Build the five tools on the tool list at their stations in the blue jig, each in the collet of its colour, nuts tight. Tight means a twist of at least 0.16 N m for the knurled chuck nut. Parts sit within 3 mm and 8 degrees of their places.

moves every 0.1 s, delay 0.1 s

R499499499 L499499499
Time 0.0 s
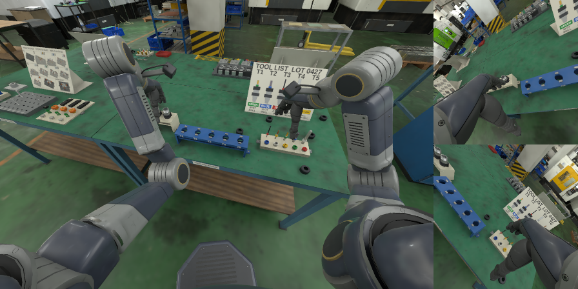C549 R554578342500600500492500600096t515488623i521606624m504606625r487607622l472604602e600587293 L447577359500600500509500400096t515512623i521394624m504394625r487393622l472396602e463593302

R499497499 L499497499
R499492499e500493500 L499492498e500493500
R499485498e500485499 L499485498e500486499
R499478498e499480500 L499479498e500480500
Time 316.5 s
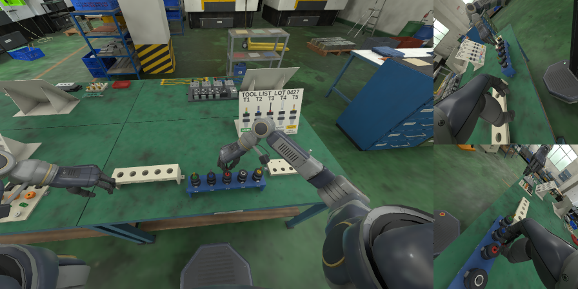C549 R510634332500600500401500483002t516540623i524558625m505557624r490543556l478541551e590604290 L398620300500600500406500467040t515481624i524426625m507426625r490460566l479461560e381595225

R501504497
R501503498
R501504499
R501504500
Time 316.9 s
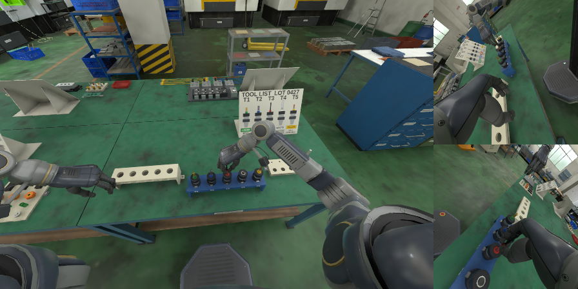C549 R510636332500600500401500483002t516540623i524558625m505557624r490543556l478541551e590605289 L398620300500600500406500467040t515481624i524426625m507426625r490460566l479461560e381595225

hold
hold
hold
hold
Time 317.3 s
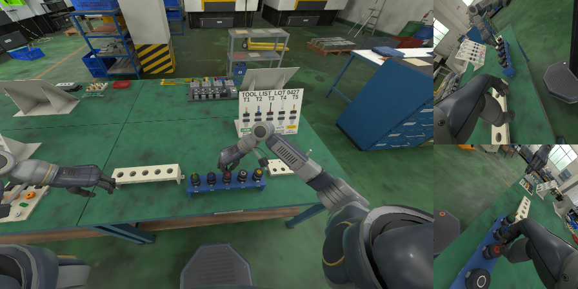C549 R510637332500600500401500483002t516540623i524558625m505557624r490543556l478541551e590605289 L398620300500600500406500467040t515481624i524426625m507426625r490460566l479461560e381595225

hold
R501499498
hold
hold
hold
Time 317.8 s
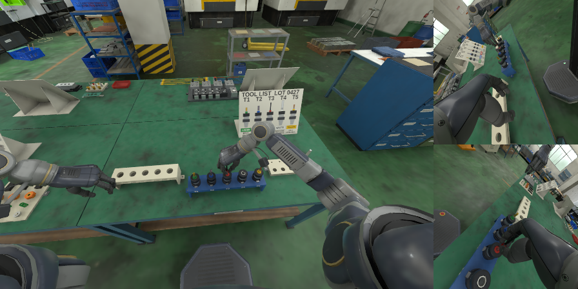C549 R510637332500600500401500483002t516540623i524558625m505557624r490543556l478541551e590605289 L398620300500600500406500467040t515481624i524426625m507426625r490460566l479461560e381595225

R503501500
R504502501
R503505501
R501508500
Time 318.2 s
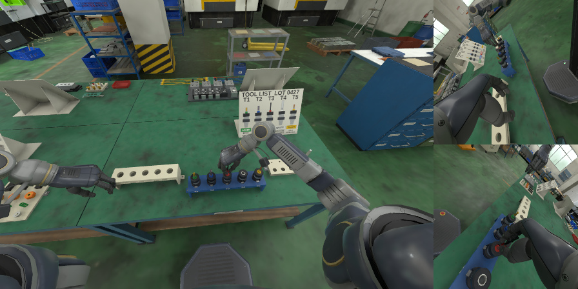C549 R511638332500600500401500483002t516540623i524558625m505557624r490543556l478541551e590605288 L398620301500600500406500467040t515481624i524426625m507426625r490460566l479461560e381595225

R501511499
R501512499
R501510499
R501507499
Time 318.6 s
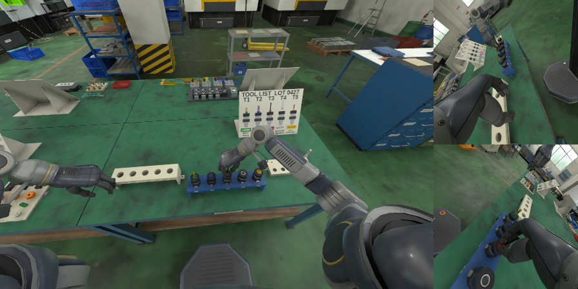C549 R511643332500600500401500483002t516540623i524557625m505557624r490543556l478541551e589607287 L398620301500600500406500467040t515481624i524426625m507426625r490460566l479461560e381595225

hold
hold
R501501499500499500500t500506498i499496499
Rt500502500i500499500m500499500
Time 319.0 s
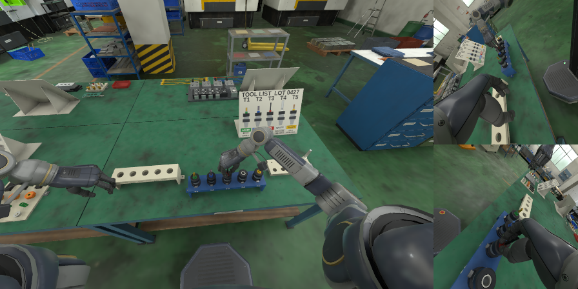C549 R511644332500600500401500483002t516540623i524557625m505557624r490543556l478541551e589608286 L398620301500600500406500467040t515481624i524426625m507426625r490460566l479461560e381595225

R502500499500498500500t500499500i500501500m500501500
R502500499500495500500t500498500i500503500m500503500
R501501499500481500500t500497500i500504500m500504500
R500501499501466500500t500496500i500505500m500505500e489480532
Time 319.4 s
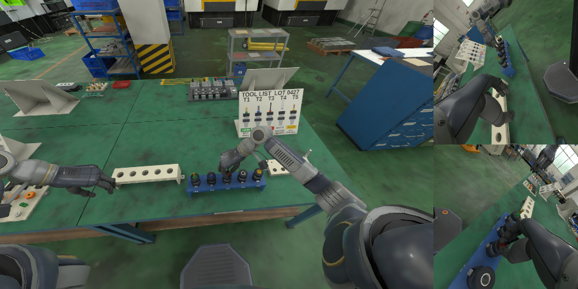C549 R511644332499600500403499475006t516538624i523559625m505559624r490543556l478541551e588608287 L398620301500600500406500467040t515481624i524426625m507426625r490460566l479461560e381595225

R500501499501458500500t500486500i500514500m500514500r500498503l500500503
R500500500500455500500t499477500i501522500m501516501r500499503l500499503
R500500499500454499500t499482501i500523500r500498507l501498506
R499500499500454500500t499491501i500513500r500500504l500499503e468476531
